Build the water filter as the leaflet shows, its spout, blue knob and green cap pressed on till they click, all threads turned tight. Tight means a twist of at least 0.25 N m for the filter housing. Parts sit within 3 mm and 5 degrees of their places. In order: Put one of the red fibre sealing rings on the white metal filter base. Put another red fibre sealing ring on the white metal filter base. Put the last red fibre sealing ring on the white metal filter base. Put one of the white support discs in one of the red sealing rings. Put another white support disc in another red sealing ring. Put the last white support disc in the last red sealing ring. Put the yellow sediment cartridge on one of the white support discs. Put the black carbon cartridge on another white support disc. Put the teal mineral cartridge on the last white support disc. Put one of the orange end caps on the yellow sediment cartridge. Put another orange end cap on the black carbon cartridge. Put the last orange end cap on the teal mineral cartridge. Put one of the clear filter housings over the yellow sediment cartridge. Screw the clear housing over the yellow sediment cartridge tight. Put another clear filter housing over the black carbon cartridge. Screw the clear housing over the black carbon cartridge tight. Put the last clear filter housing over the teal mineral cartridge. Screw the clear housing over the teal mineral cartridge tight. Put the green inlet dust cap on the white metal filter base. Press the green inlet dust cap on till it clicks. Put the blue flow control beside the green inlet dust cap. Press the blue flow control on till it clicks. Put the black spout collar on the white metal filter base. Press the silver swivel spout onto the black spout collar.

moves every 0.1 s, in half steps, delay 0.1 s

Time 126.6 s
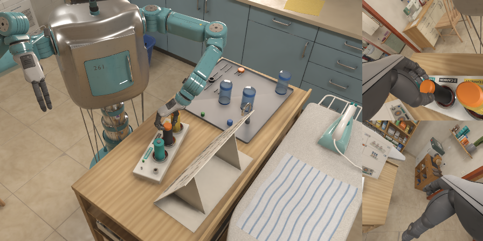C546 R396673452500600500542500409096t515488623i521606624m504606625e331673477 L488748491498600499593503536032t515478624i525431626m506431624e539689562

L523440551500476500500t500506500
L537462578500470500500t500504500i499494500m501495501
L542490595502468500500
L547512602502468500500
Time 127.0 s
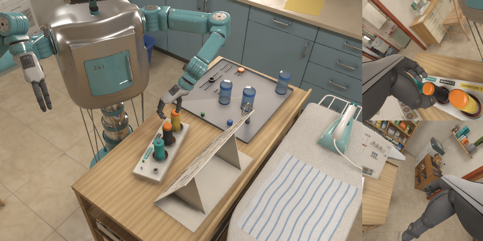C546 R395673452500600500542500409096t515488623i521606624m504606625e331673477 L492738500498600498587503549046t515484624i525423626m506423625e544684576

L547520602502468500500
L549524602502468500500t500499500
L549524600502466500500m500499500
L551524599502466500500
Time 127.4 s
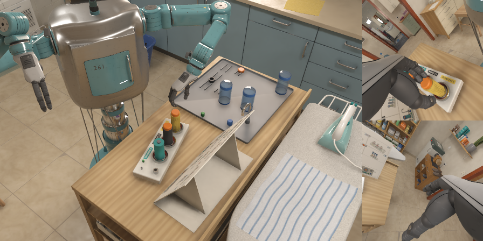C546 R396673452500600500542500409096t515488623i521606624m504606625e331673477 L502741522499600498573502568046t515484624i524423626m507423625e546686604

L553524599502468500500
Re498500500 L555524597502468500500e440520627
L558524596502468500500e430522619
L560524594502468500500e422518606
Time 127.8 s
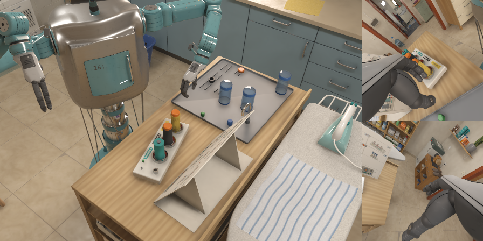C546 R396673452500600500542500409096t515488623i521606624m504606625e331673477 L513746543499600498555502584046t515484624i524423626m507422625e536690633

L562526595502468498500e418510593
L564526593502468498500e419508579
L567524591502466500500e424506561
L567524589502466500500e430504550
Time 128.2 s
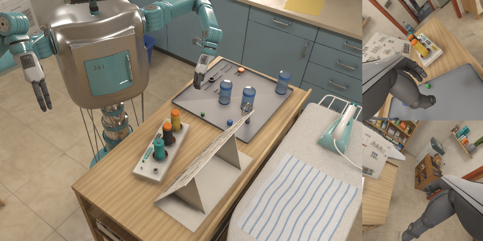C546 R395673452500600500542500409096t515488623i521606624m504606625e331673477 L526751562499600498534502594046t515484624i524423626m507422625e519693653

L569524588502468498500e438506540
L572524586502468498500e450508528
L574524585502468498500e460508521
L577524581500466500500e471508513
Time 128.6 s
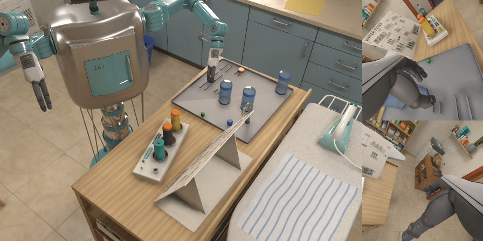C546 R395673452500600500542500409096t515488623i521606624m504606625e331673477 L541756581499600499510501599046t515484624i524423626m507422625e506695662

L579524581500466500500e482510507
L579524579502468498500e491512503
L579524577502468498500e498514500
L581524578502468498500e503516494
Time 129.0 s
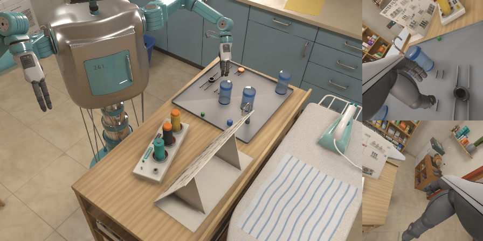C546 R396673452500600500542500409096t515488623i521606624m504606625e330672477 L557761598500600499486501599046t515484624i524423626m507422625e501697664

L582522576502468498500
L582524574502466498500
L579526571500468498500
L563530556500474498500
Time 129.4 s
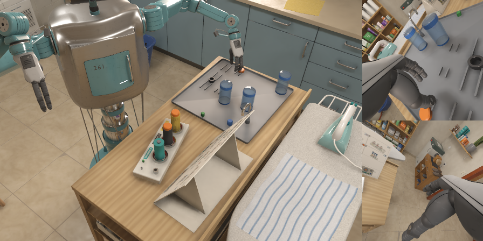C546 R396673452500600500542500409096t515488623i521606624m504606625e331673477 L574766615500600500463500593046t515484624i524423626m507422625e504701662

L542532536502482498500
L521520516
hold
L500500500500500500500
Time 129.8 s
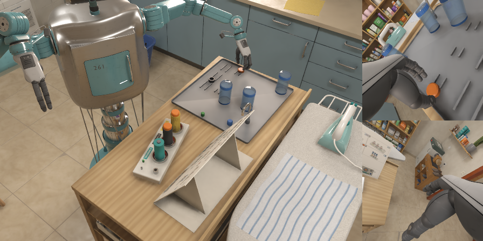C546 R396673452500600500542500409096t515488623i521606624m504606625e330673477 L584772623500600500450500587046t515484624i524423626m507422625e508704659

hold
hold
L500516498
L498532498
L498536498
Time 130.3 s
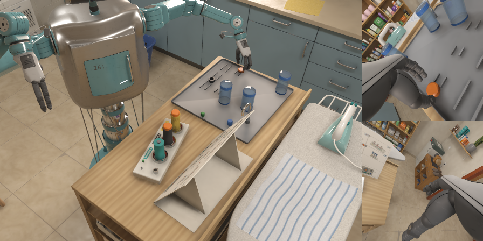C546 R395673452500600500542500409096t515488623i521606624m504606625e331673477 L584773623500600500450500587046t515484624i524423626m507422625e508705659

L500528500
L500514500
L500504500
hold
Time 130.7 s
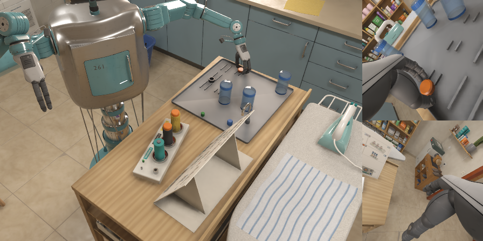C546 R396673452500600500542500409096t515488623i521606624m504606625e331673477 L584779623500600500451500587046t515484624i524423626m507422625e509708658

hold
Lt500495500i500507499m500505500
Lt500489500i500512499m500511500
Lt500488500i500513500m500512500
Lt500489500i500507500m500511500
Lt500498499i499501499m500500499
